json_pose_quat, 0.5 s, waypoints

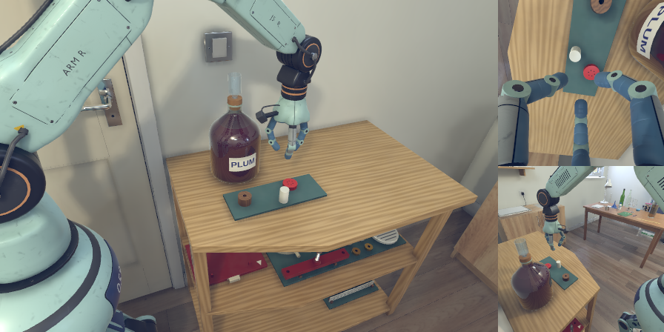R 540 145 185, -1 0 -100, 33 94 0, 38, tips 0 -27 146, 24 14 147, -23 13 147. Base. Camera 186 -448 628, 31 74 -59, 93 -37 2
{"arm": {"position": [0.540, 0.145, 0.185], "rotation": [0.003, -0.169, -0.986, 0.000], "gripper": 0.038, "thumb": [0.000, -0.027, 0.146], "index": [0.024, 0.014, 0.147], "middle": [-0.023, 0.013, 0.147]}, "base": [0.000, 0.000, 0.000]}

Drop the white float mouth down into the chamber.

{"arm": {"position": [0.544, 0.134, 0.086], "rotation": [0.001, -0.170, -0.985, 0.001], "thumb": [0.000, -0.027, 0.147]}}
